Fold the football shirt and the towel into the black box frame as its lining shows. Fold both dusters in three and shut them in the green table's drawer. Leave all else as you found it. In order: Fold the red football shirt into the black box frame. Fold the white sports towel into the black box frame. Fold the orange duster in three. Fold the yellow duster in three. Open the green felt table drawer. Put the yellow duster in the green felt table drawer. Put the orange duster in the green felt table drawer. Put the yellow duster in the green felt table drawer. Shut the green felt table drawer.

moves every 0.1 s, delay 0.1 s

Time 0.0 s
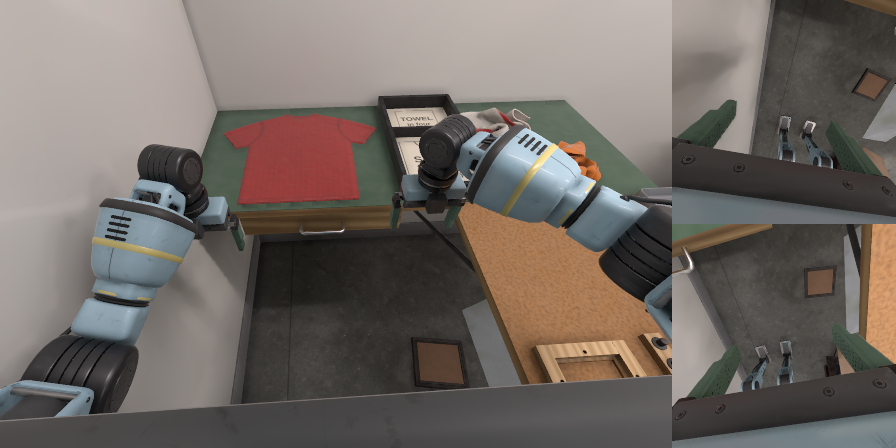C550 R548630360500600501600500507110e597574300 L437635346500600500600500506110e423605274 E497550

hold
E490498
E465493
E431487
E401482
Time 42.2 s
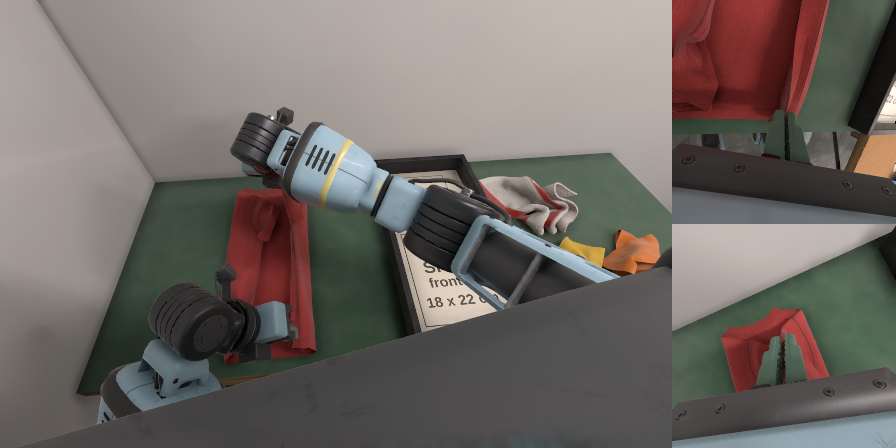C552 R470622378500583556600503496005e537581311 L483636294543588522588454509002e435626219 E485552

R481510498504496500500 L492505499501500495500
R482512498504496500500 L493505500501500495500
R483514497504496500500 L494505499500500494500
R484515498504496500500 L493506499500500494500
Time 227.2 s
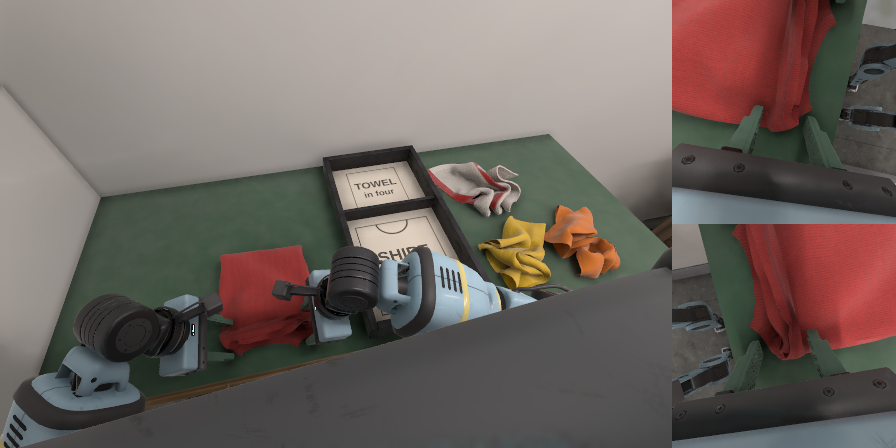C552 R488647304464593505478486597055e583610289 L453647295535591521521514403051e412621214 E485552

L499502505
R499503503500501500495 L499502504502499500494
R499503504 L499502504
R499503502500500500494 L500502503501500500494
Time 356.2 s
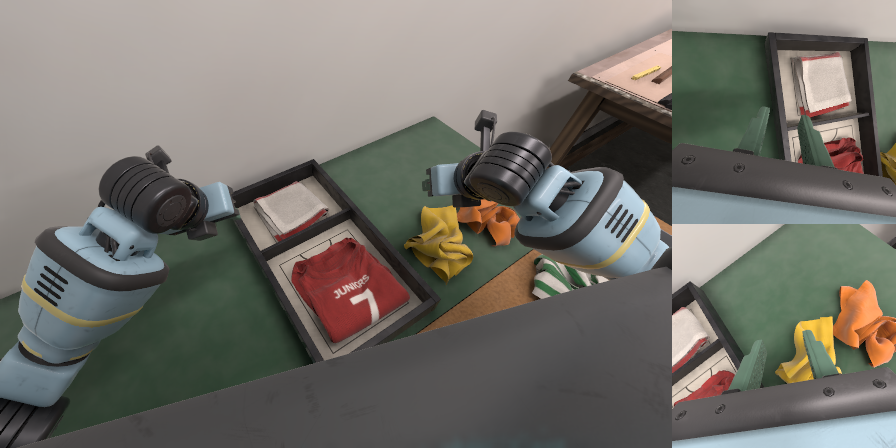C552 R548608357490577563599499516060e616593286 L450613340506585553595479522036e409603255 E485552

R469511482493489497510
R470511482492490497500
R470511482492490498510
R470512482493489498500
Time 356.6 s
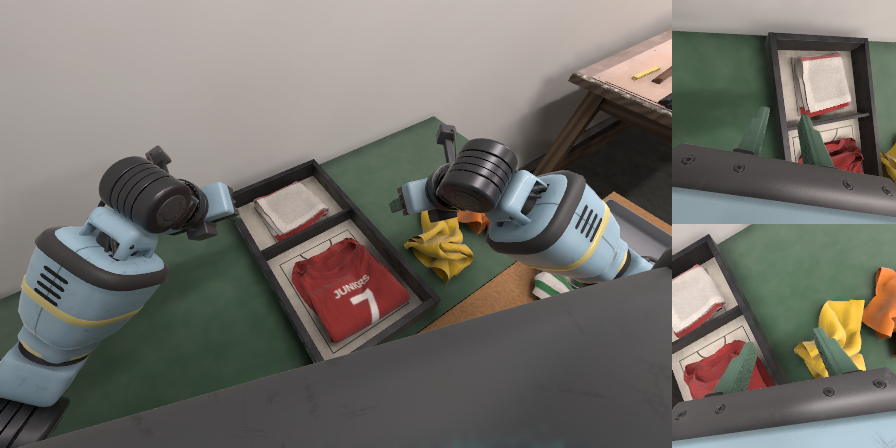C552 R535613349485584551595498532080e608597290 L450613340506585553595479522036e409603255 E485552

R470511482493489498510
R471511482492490498500
R470511482492490498510
R471511482493489497500
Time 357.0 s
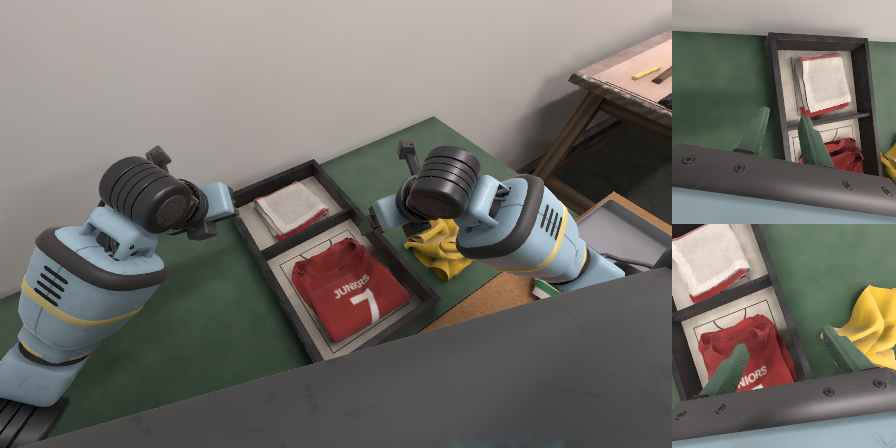C552 R524617342481589540589499545096e601599292 L450613340506585553595479522036e409603255 E485552

R472510483494490497500
R476512486496494499503
R480513489498498500505
R483513491
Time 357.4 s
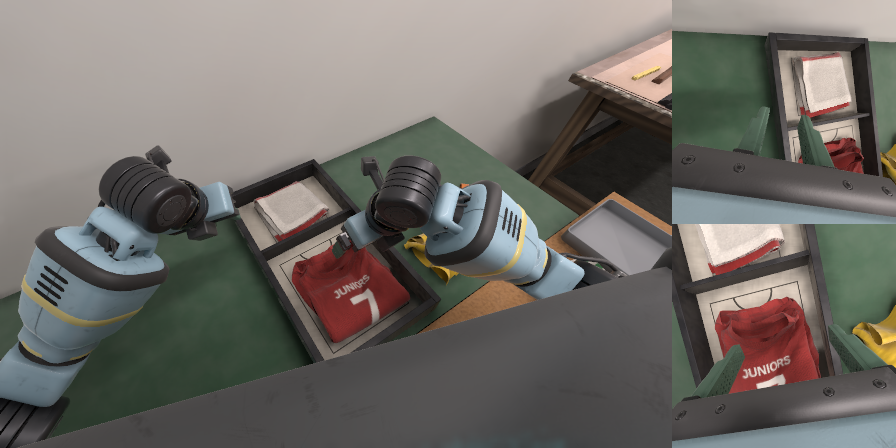C552 R512623335480593531584500555105e592602295 L450613340506585553595479522036e409603255 E485552

R484513491500500500503
R483513491
R484512492
R490508495
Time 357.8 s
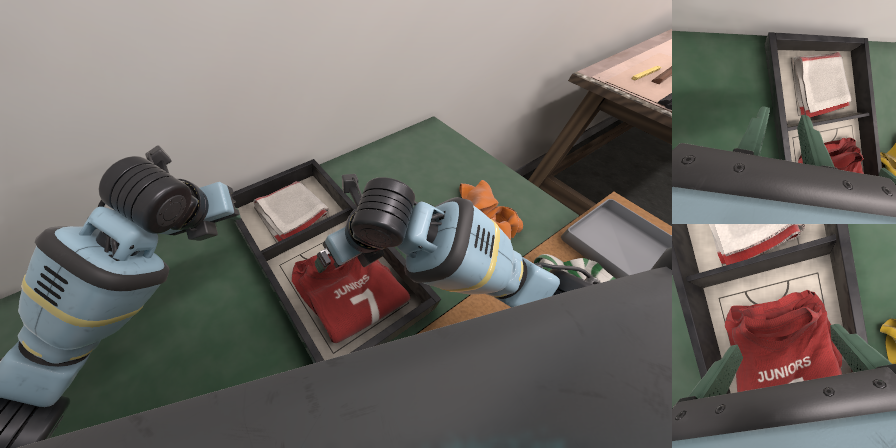C552 R505628331480593531584500555108e586606293 L450613340506585553595479522036e409603255 E485552

hold
hold
hold
hold
R500507501
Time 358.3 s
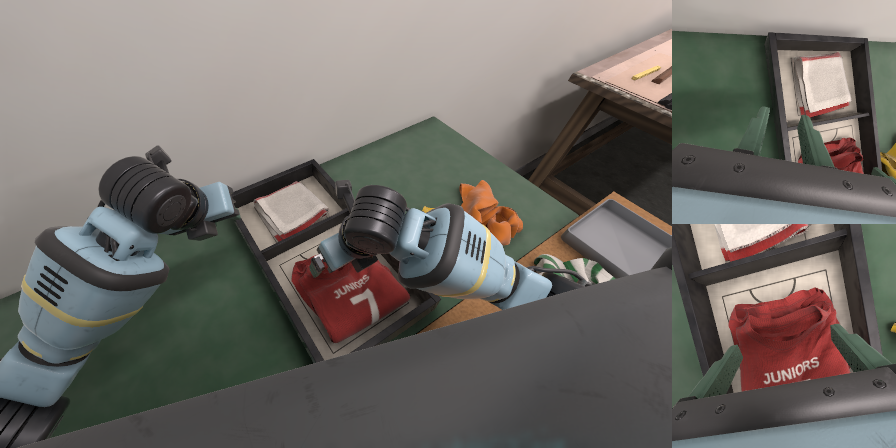C552 R503630331480593531584500555108e584607293 L450613340506585553595479522036e409603255 E485552

R500514502
R500517502
R499516502
R499516501
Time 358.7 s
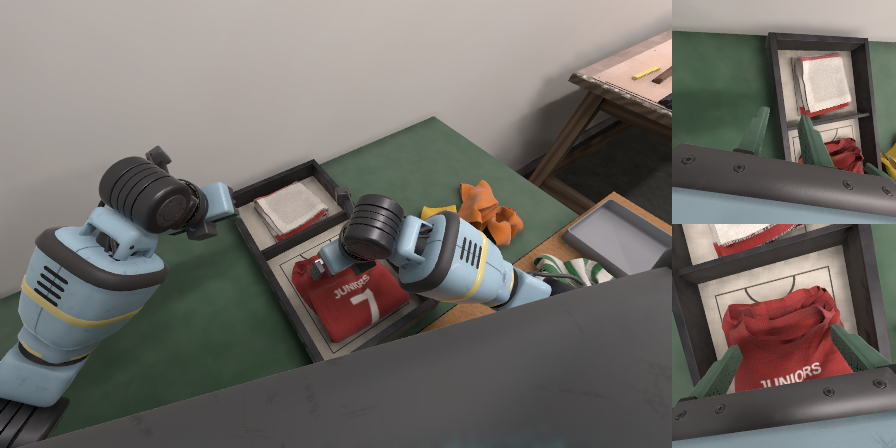C552 R503636332480593531584500555108e585608291 L450613340506585553595479522036e409603255 E485552

R499515502
R497510505
R494505509
R493502511
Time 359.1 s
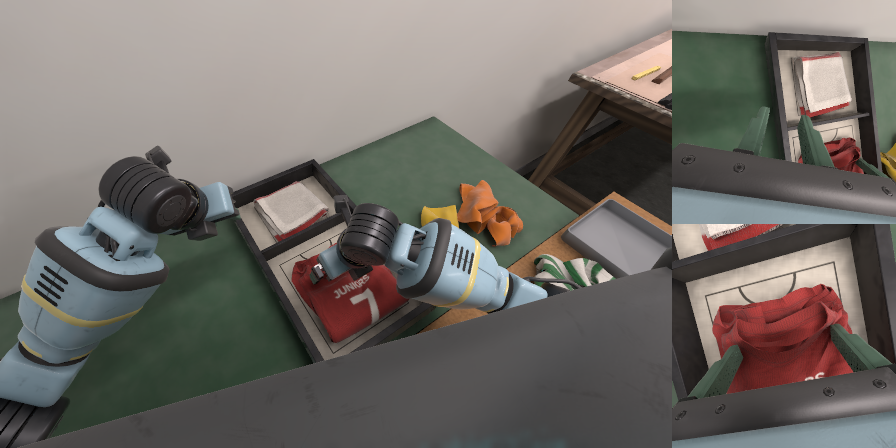C552 R502641334480593531584500555108e583609290 L450613340506585553595479522036e409603255 E485552

R494502510e494496507
R493502509
R493502510
R494502510
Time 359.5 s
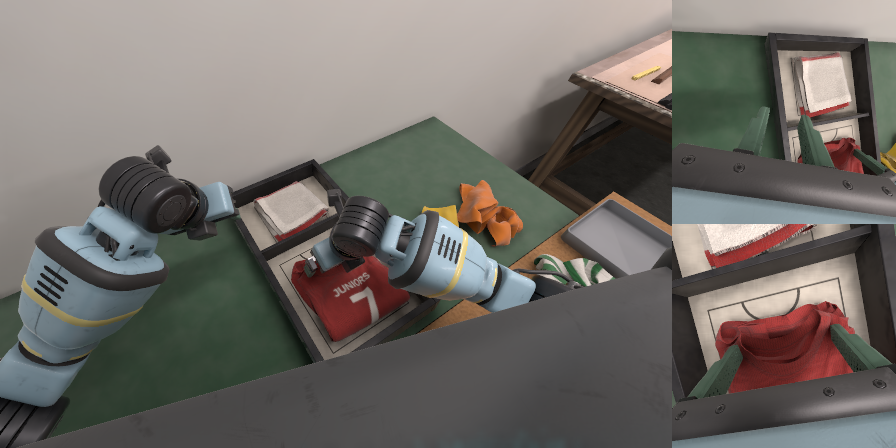C552 R499642338480593531583500555108e580608293 L450613341506585553595479522036e409603255 E485552

R495501509
R494500509
R494500509
R494500509
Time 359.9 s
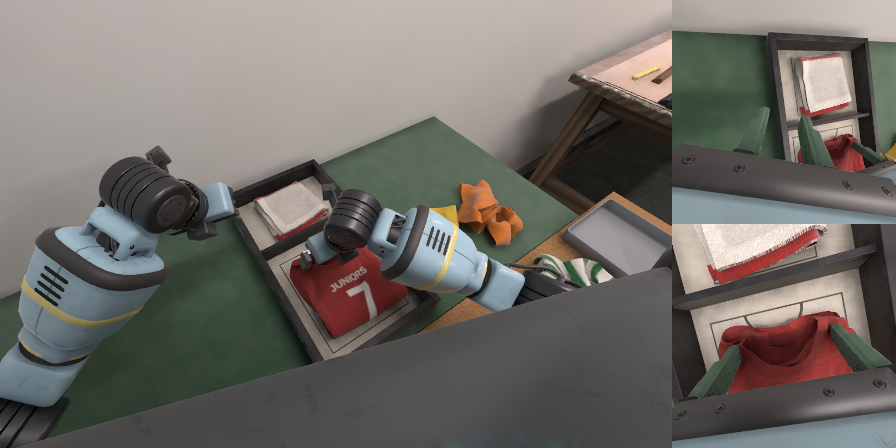C552 R496642342480593531584500555108e577607295 L450613341506585553595479522036e409603255 E485552

R494500509
R494496509
R495491508
R496490508
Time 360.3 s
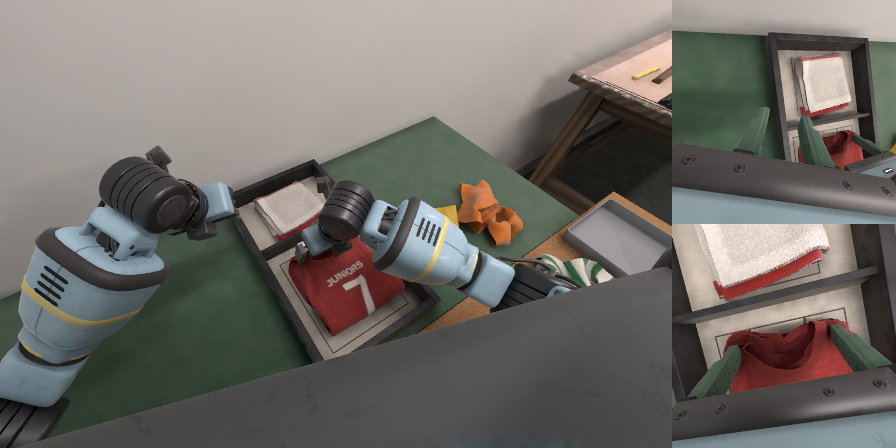C552 R494640346480593531584500555108e574606297 L450613341506585553595479522036e409603255 E485552

R496489507
R501481504
R507473501
R510468500
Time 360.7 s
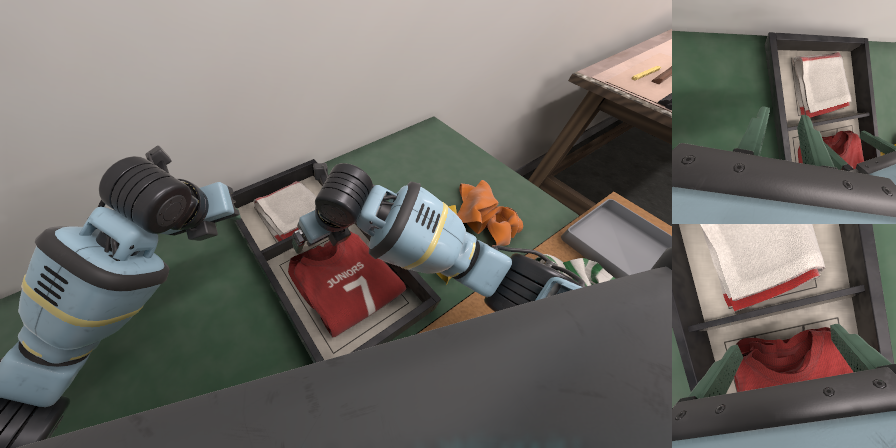C552 R494632348480593531584500555108e573603300 L450613341506585553595479522036e409603255 E485552

R510471499
R506482499
hold
R500500500
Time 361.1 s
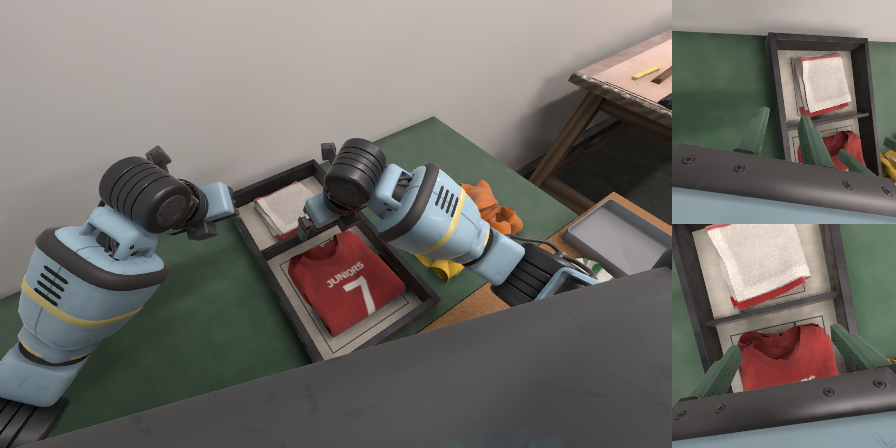C552 R497624347480593531584500555108e575601302 L450613341506585553595479522036e409603255 E485552

hold
R503500501500500500492
R516500506500499500500
R531500511500498500491
R538499513499497500500
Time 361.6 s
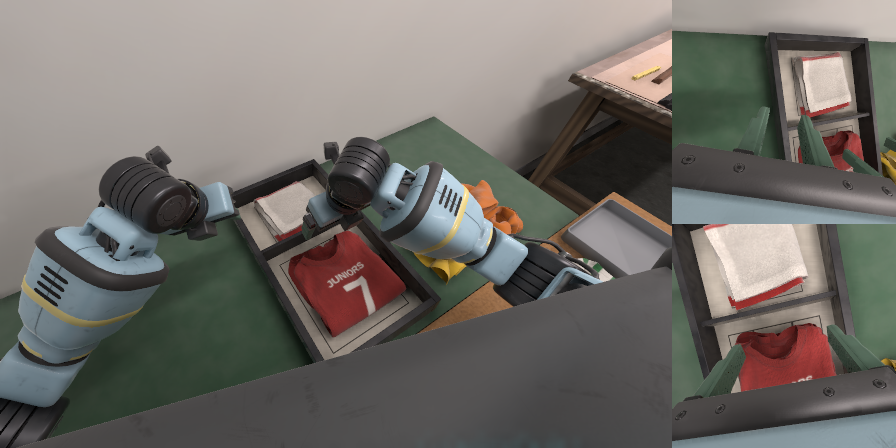C552 R502624349479593531583500556094e581600301 L450613341506585553595479522036e409603255 E485552

R538499513499497500491
R538499514499497499500
R538500514500497499492e531488497
R538499514500497500500e530488496
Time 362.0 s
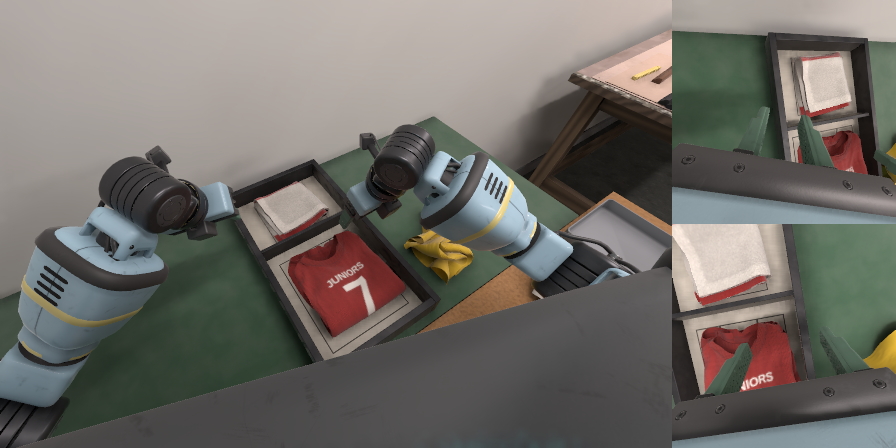C552 R518623355479593529580500560076e594596300 L450613341506585553595479522036e409603255 E485552

R538499513499497500491
R538499514499497500500
R538499514500497499492
R538500514500498499500
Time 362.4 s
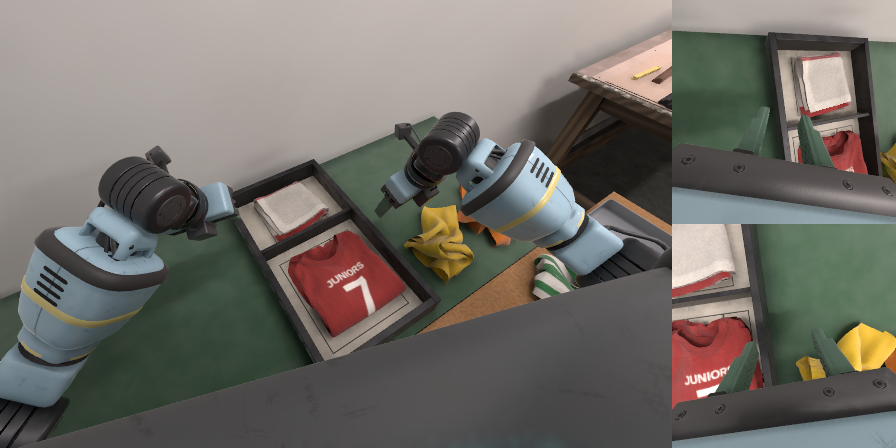C552 R533623361477593527578500563065e603593298 L450613340506585553595479522036e409603255 E485552

R538499514500498500491
R538499514500497500500
R538499513499497499492
R538499513499497499500
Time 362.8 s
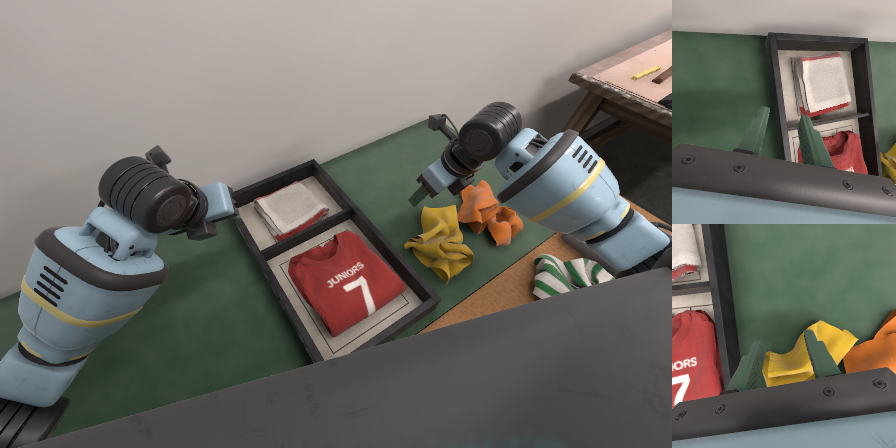C552 R552622368477594526575500566042e613587294 L450613340506585553595479522036e409603255 E485552

R537500514500497500497
R531507513
R523514511500500500496
R519517510
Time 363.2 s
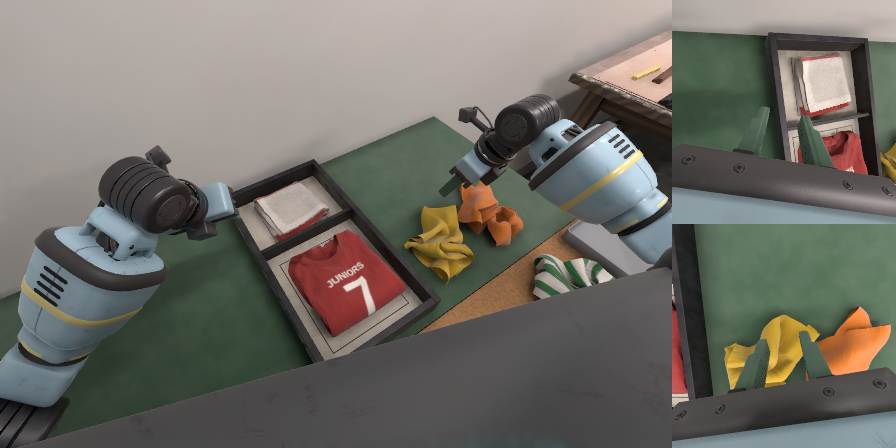C552 R565623373476594525573500569037e617584293 L450613340506585553595479522036e409603255 E485552

R520517511500500500497
R520518511
R519516510
R511509506
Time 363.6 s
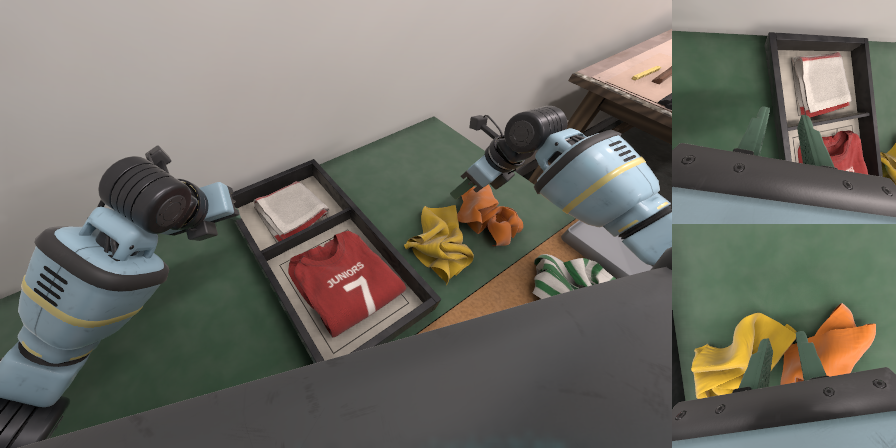C552 R575632378476594524572501569030e616585293 L450613340506585553595479522036e409603255 E485552

R504503502
hold
hold
R499507499498504499500
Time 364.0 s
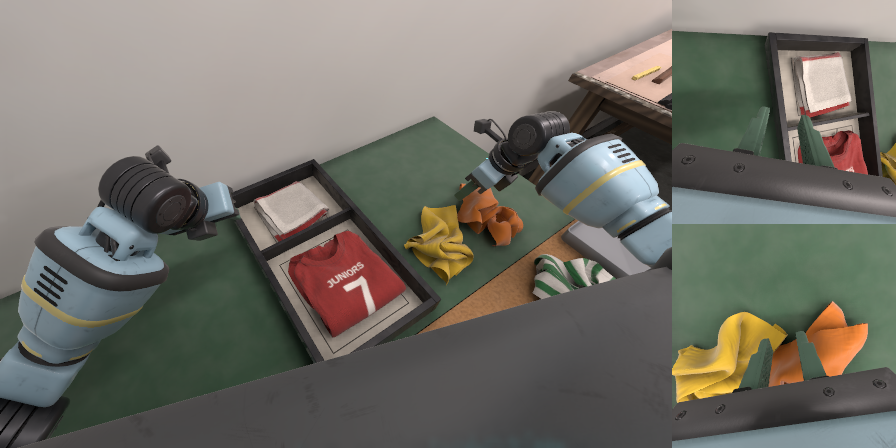C552 R577634379476594525573501569030e616585293 L450613340506585553595479522036e409603255 E485552

R497514499496507499500
R496517499495507499500
R497517499495507499503
R497517498495508498500
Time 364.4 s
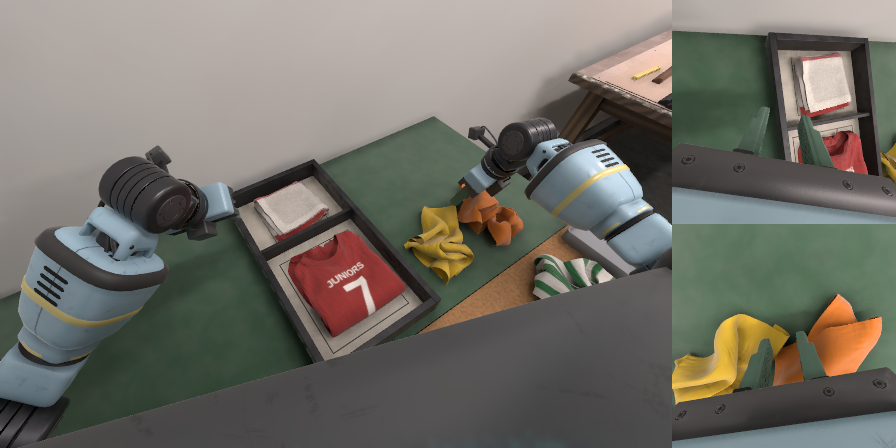C552 R576639379479596521578503562031e614587294 L450613340506585553595479522036e409603255 E485552

R497515499495507499500
R498509500497504499500
hold
hold
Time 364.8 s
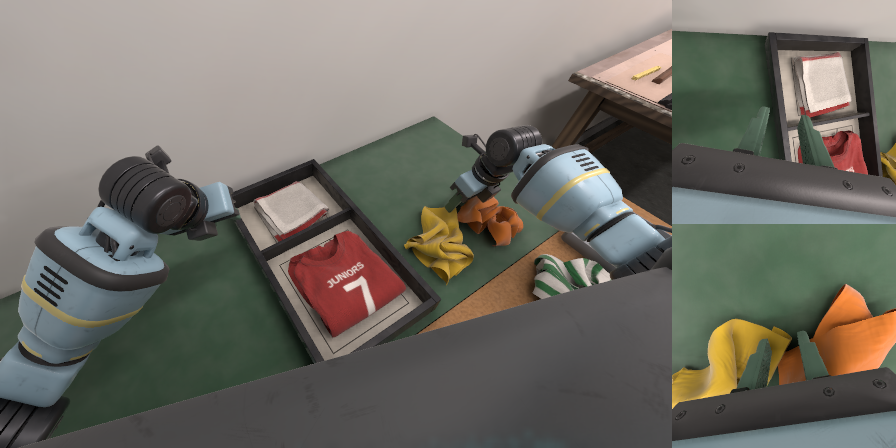C552 R575645378483597517583505555033e609589296 L450613340506585553595479522036e409603255 E485552

hold
R501501499
R500502500
R500503500
R500503500
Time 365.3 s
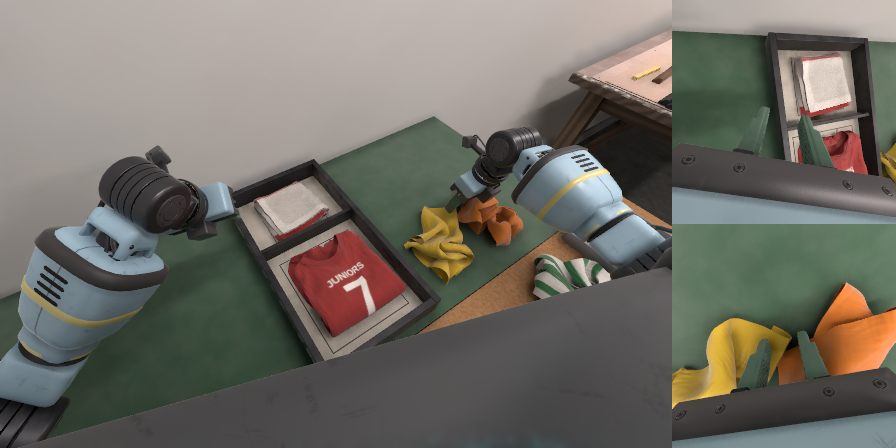C552 R575645378483597517583505555033e609589296 L450613340506585553595479522036e409603255 E485552

R500503500
R500503500
R500503500
R500503500
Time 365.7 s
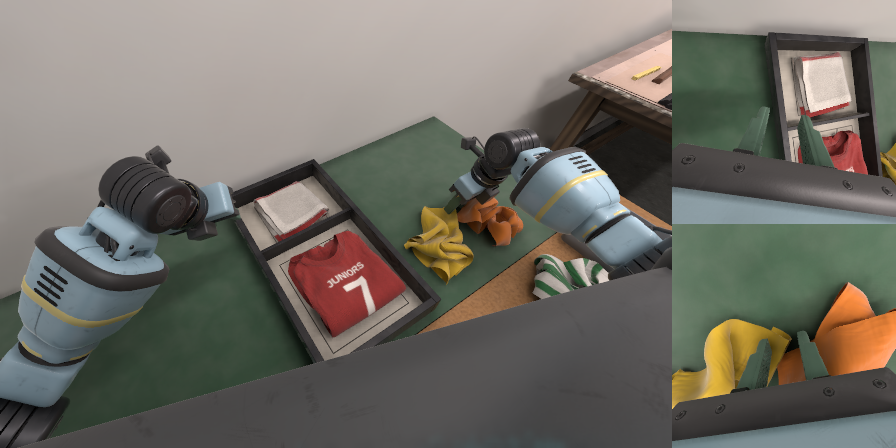C552 R575646378483597517583505555033e609589296 L450613340506585553595479522036e409603255 E485552

R500503500
R500504500
R500503500
R500503500
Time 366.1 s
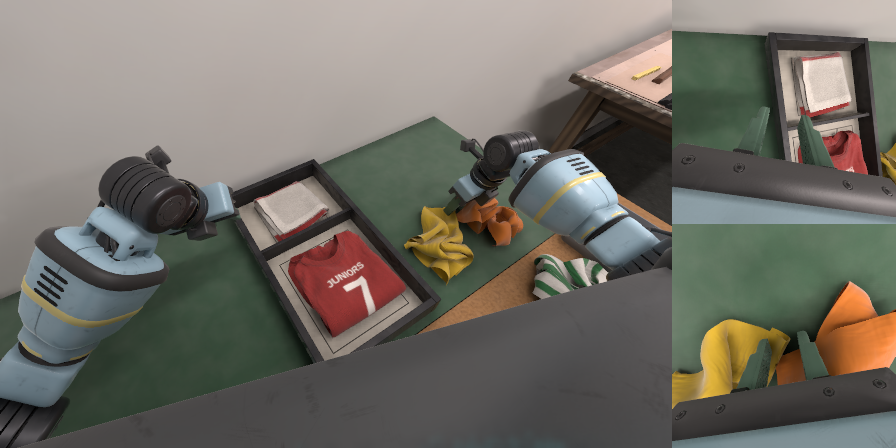C552 R575648379483597517583505555033e609590296 L450613340506585553595479522036e409603255 E485552

hold
R500504500
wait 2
R500503500500500500495
R499503499
R499503499500500500493
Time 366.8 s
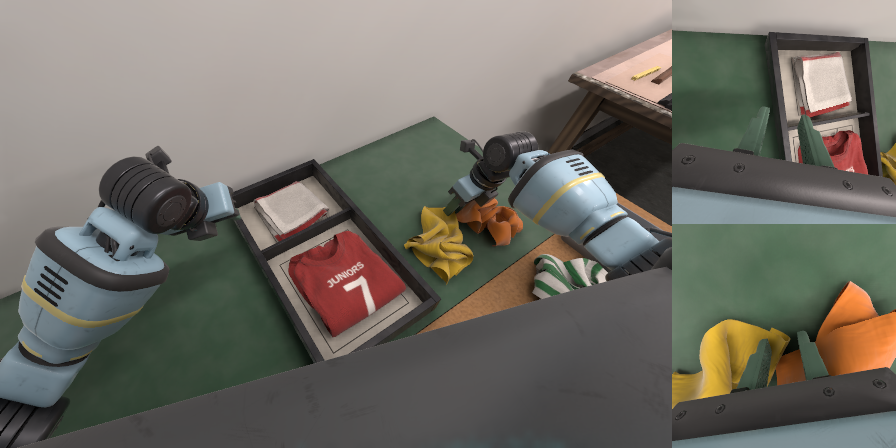C552 R575648379483597517583505555029e609590296 L450613340506585553595479522036e409603255 E485552

hold
R500503500500500500496
hold
R500503499500500500496
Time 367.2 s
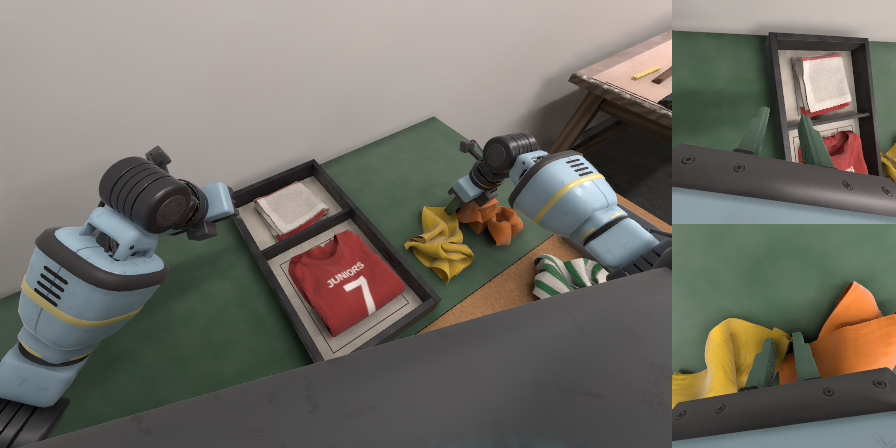C552 R574648378482597517583505555021e609590296 L450613340506585553595479522036e409603255 E485552

hold
R500503499500500499496
hold
R500503499500500500497
